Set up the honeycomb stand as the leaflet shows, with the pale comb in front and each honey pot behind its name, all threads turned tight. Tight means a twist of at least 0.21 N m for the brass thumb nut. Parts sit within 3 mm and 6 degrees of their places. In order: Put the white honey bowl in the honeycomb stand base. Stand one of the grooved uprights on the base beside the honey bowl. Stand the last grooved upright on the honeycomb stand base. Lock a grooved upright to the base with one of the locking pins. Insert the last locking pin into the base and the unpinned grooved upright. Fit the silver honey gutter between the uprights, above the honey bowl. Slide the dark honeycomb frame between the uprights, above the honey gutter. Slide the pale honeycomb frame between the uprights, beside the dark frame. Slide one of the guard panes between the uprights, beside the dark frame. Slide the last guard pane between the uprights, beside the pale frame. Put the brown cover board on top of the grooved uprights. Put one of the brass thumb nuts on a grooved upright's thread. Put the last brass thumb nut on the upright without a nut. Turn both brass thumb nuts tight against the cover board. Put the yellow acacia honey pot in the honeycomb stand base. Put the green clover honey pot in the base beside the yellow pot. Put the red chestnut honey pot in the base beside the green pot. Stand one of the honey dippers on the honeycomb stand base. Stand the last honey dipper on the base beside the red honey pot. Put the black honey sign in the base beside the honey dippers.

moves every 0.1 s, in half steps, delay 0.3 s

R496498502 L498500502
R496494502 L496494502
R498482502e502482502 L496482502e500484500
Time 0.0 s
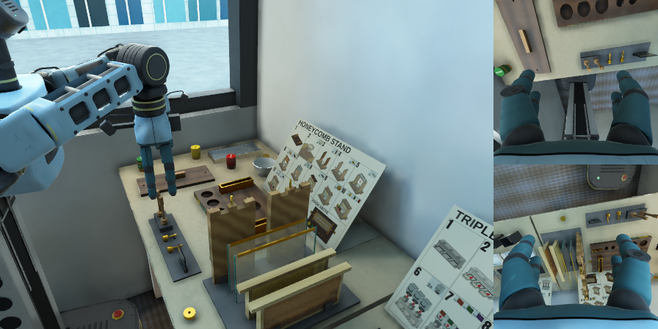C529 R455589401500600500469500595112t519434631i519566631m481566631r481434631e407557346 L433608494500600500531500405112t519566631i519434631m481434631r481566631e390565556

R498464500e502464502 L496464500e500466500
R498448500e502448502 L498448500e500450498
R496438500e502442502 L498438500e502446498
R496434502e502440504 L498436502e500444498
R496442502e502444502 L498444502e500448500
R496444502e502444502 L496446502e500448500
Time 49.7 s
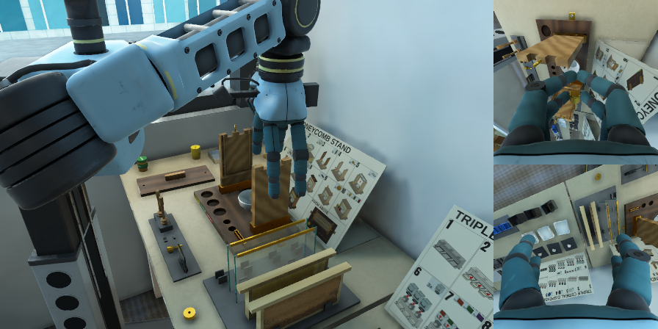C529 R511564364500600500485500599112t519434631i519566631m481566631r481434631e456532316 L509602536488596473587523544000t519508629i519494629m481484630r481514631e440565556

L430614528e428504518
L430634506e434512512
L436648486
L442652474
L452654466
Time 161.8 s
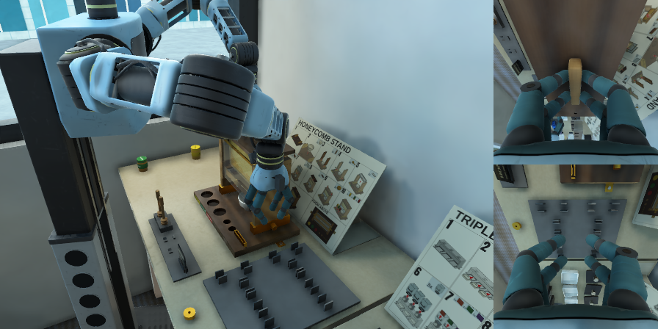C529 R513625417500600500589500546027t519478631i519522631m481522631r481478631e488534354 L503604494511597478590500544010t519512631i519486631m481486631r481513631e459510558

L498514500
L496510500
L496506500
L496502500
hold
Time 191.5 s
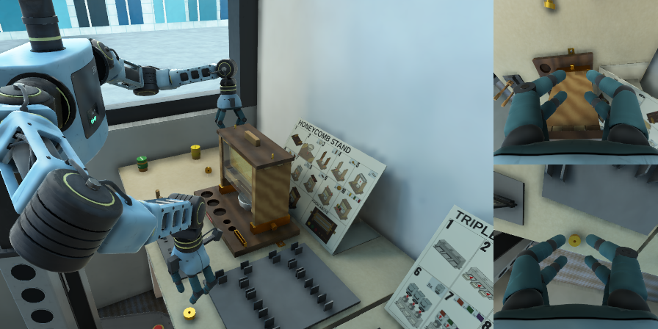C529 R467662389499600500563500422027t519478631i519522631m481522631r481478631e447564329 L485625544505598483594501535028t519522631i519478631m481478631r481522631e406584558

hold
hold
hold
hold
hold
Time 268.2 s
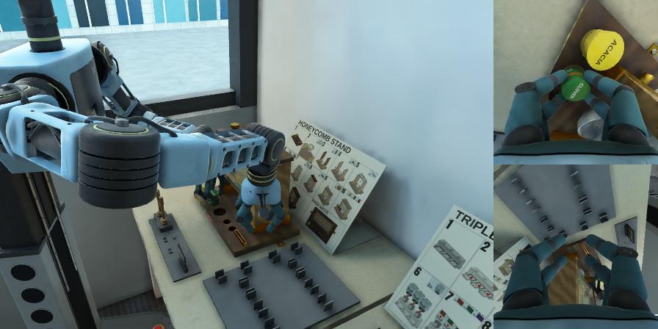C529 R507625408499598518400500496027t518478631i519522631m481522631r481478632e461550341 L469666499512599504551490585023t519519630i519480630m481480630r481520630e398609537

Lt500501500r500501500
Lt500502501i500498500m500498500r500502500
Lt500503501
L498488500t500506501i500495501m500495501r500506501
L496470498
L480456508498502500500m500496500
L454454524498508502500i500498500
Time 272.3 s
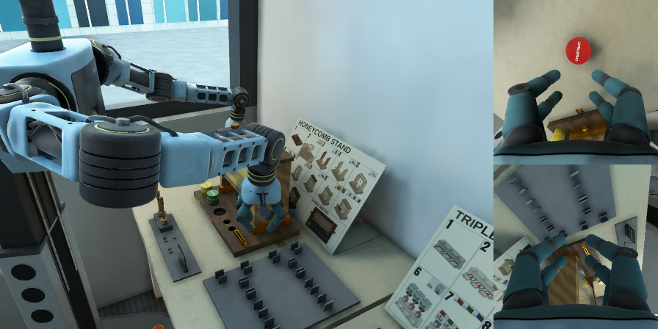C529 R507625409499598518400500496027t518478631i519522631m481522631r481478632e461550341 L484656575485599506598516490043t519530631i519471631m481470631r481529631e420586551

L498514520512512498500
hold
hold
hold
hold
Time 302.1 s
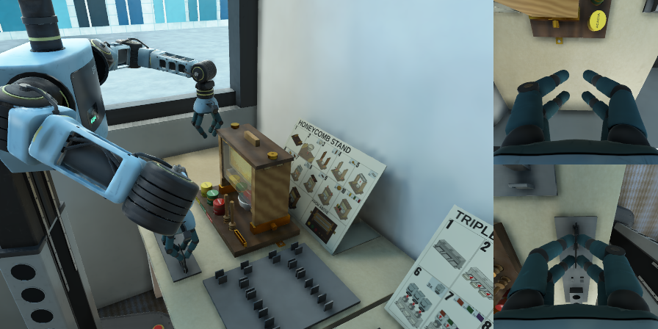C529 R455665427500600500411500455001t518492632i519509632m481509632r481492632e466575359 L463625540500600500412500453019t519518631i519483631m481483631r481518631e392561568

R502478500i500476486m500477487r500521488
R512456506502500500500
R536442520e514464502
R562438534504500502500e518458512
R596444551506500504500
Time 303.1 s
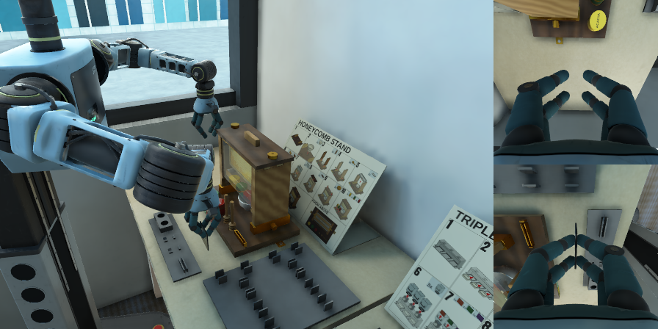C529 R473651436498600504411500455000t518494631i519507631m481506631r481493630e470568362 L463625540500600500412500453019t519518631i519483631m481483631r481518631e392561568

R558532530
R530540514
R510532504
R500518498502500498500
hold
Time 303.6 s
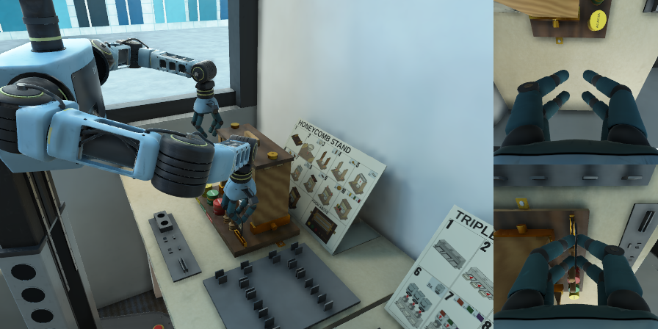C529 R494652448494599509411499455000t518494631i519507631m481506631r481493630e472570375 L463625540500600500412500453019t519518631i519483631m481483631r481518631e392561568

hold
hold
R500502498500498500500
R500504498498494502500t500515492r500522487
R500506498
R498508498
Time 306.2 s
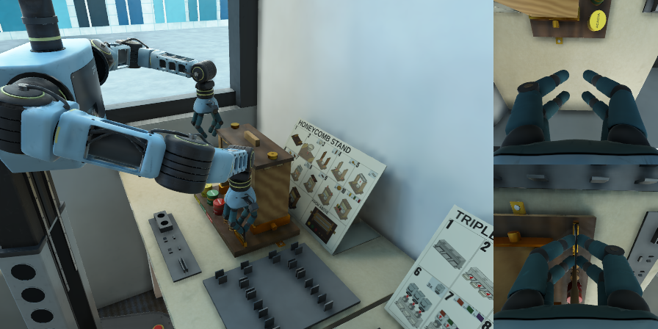C529 R495661449499600499412499452000t518493631i519507631m481506631r481492630e472574384 L463625540500600500412500453019t519518631i519483631m481483631r481518631e392561568

Rt500492500i500507500m500507500r500493500
Rt500494500i500505500r500495500
Rt500497500r500498500
hold
hold
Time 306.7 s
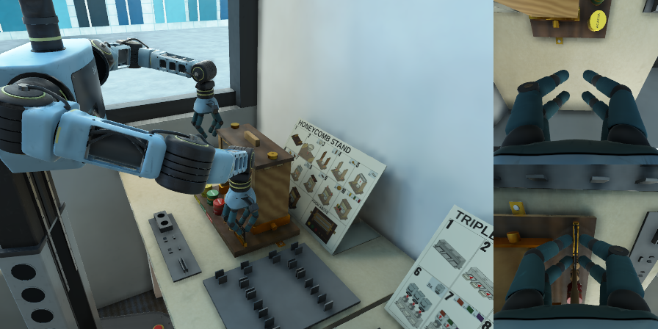C529 R495661449499600499412499452011t518486631i519514631m481513631r481486631e472574384 L463625540500600500412500453019t519518631i519483631m481483631r481518631e392561568

R500496498t500494500i500506499m500507500r500493500
R498476498t500482500i500518500m500518500r500480500
R494450498r500477500
R478422496r500477499
R456408492r500481499
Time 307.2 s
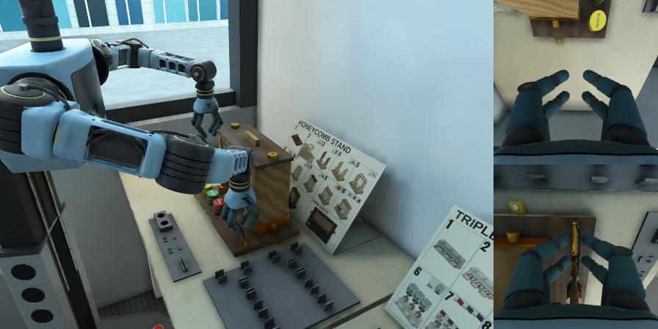C529 R494661449499600499412499452027t518478631i519521631m481522631r481481631e472574384 L463625540500600500412500453019t519518631i519483631m481483631r481518631e392561568

R430408488r500486499e510446462
R410416485r500500501e506452460
R412432483r500507501
R426450484r500508501
R456472490r500506500
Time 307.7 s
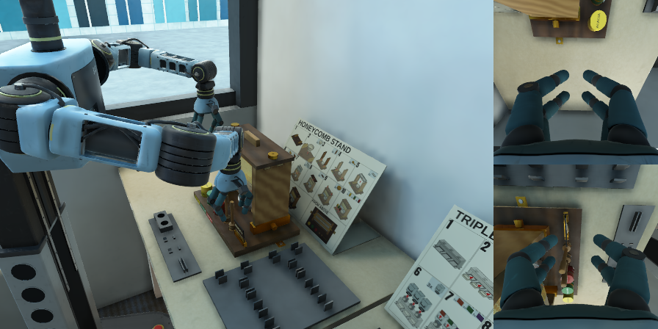C529 R486645448500600500412500452050t518467631i519533631m481533631r481458630e473566378 L463626540500600500412500453019t519518631i519483631m481483631r481518631e392561568

R480488494
hold
R496498498
hold
hold
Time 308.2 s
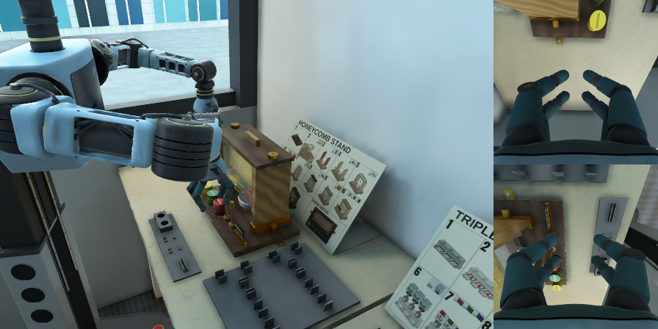C529 R475637446499600500412499452050t518467631i519533631m481533631r481466631e474561373 L463625540500600500412500453019t519518631i519483631m481483631r481518631e392561568

hold
hold
hold
hold
hold
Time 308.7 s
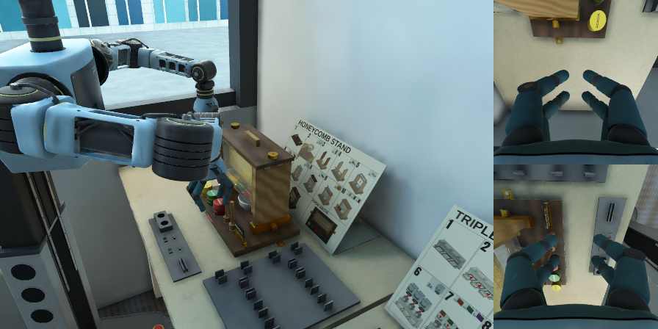C529 R475637446499600499412499452050t518467631i519533631m481533631r481467631e474561373 L463625540500600500412500453019t519518631i519483631m481483631r481518631e392561568

hold
hold
hold
hold
hold
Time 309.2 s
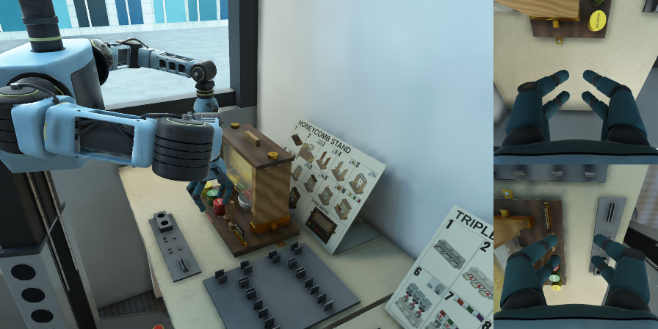C529 R475637446499600499412499452050t518467631i519533631m481533631r481467631e474561373 L463625540500600500412500453019t519518631i519483631m481483631r481518631e392561568

done
